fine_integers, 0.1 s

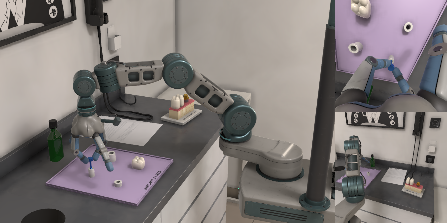R 655 198 77, 0 0 -100, 54 84 0, 13, tips 0 -15 157, 123 0 139, 0 17 157, -123 0 139. Camera -51 1443 837, 30 -87 -39, -95 -33 -1
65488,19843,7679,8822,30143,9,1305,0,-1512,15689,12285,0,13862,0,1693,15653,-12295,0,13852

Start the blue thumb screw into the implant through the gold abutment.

65207,18482,11664,8309,29851,409,0,0,-909,15450,12294,0,13851,0,676,15150,-12304,0,13841
